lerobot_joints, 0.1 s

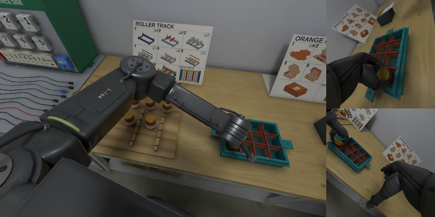R joints 46 122 -54 128 109 -37 -6, 356 -423 243, 0 0 -100, 97 25 0, 81, tips 13 -10 103, 18 89 104, 3 90 105, -11 90 102, -24 88 86. L joints 81 6 -105 101 41 -63 78, 441 -132 72, -1 0 -100, -84 54 1, 34, tips 13 -16 105, 20 -62 106, 5 -62 105, -8 -35 47, -18 -35 43. Torso joints 721. Base. Head 23 52. Camera 122 27 584, 56 24 -79, 39 -92 0
{"right_j1.pos": 46.2, "right_j2.pos": 121.7, "right_j3.pos": -54.3, "right_j4.pos": 127.6, "right_j5.pos": 108.9, "right_j6.pos": -37.5, "right_j7.pos": -6.0, "right_grip.pos": 100, "right_thumb_x.pos": 12.5, "right_thumb_y.pos": -10.4, "right_thumb_z.pos": 103.3, "right_index_x.pos": 17.7, "right_index_y.pos": 89.0, "right_index_z.pos": 104.3, "right_middle_x.pos": 3.3, "right_middle_y.pos": 89.6, "right_middle_z.pos": 105.3, "right_ring_x.pos": -10.5, "right_ring_y.pos": 89.9, "right_ring_z.pos": 102.2, "right_little_x.pos": -23.7, "right_little_y.pos": 87.8, "right_little_z.pos": 85.8, "left_j1.pos": 80.9, "left_j2.pos": 6.4, "left_j3.pos": -105.0, "left_j4.pos": 100.9, "left_j5.pos": 40.9, "left_j6.pos": -63.5, "left_j7.pos": 77.6, "left_grip.pos": 42, "left_thumb_x.pos": 13.2, "left_thumb_y.pos": -15.9, "left_thumb_z.pos": 104.7, "left_index_x.pos": 19.7, "left_index_y.pos": -62.2, "left_index_z.pos": 105.7, "left_middle_x.pos": 5.3, "left_middle_y.pos": -62.2, "left_middle_z.pos": 105.3, "left_ring_x.pos": -8.1, "left_ring_y.pos": -35.4, "left_ring_z.pos": 47.5, "left_little_x.pos": -18.2, "left_little_y.pos": -34.8, "left_little_z.pos": 42.6, "t1.pos": 721.1, "forward.pos": 0.0, "left.pos": 0.0, "turn_left.pos": 0.0, "pan.pos": 22.9, "tilt.pos": 52.1}

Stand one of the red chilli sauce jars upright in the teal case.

{"right_j1.pos": 46.2, "right_j2.pos": 121.7, "right_j3.pos": -54.3, "right_j4.pos": 127.6, "right_j5.pos": 108.9, "right_j6.pos": -37.5, "right_j7.pos": -6.1, "right_grip.pos": 100, "right_thumb_x.pos": 12.5, "right_thumb_y.pos": -10.3, "right_thumb_z.pos": 103.3, "right_index_x.pos": 17.8, "right_index_y.pos": 89.0, "right_index_z.pos": 104.3, "right_middle_x.pos": 3.3, "right_middle_y.pos": 89.6, "right_middle_z.pos": 105.3, "right_ring_x.pos": -10.6, "right_ring_y.pos": 89.9, "right_ring_z.pos": 102.2, "right_little_x.pos": -23.7, "right_little_y.pos": 87.8, "right_little_z.pos": 85.8, "left_j1.pos": 80.7, "left_j2.pos": 6.4, "left_j3.pos": -105.2, "left_j4.pos": 100.7, "left_j5.pos": 40.5, "left_j6.pos": -63.3, "left_j7.pos": 77.7, "left_grip.pos": 23, "left_thumb_x.pos": 14.8, "left_thumb_y.pos": -38.0, "left_thumb_z.pos": 99.4, "left_index_x.pos": 18.3, "left_index_y.pos": -50.7, "left_index_z.pos": 103.4, "left_middle_x.pos": 5.2, "left_middle_y.pos": -51.0, "left_middle_z.pos": 102.1, "left_ring_x.pos": -8.7, "left_ring_y.pos": -35.9, "left_ring_z.pos": 46.9, "left_little_x.pos": -18.0, "left_little_y.pos": -34.8, "left_little_z.pos": 42.5, "t1.pos": 721.1, "forward.pos": 0.0, "left.pos": 0.0, "turn_left.pos": 0.0, "pan.pos": 22.9, "tilt.pos": 52.1}
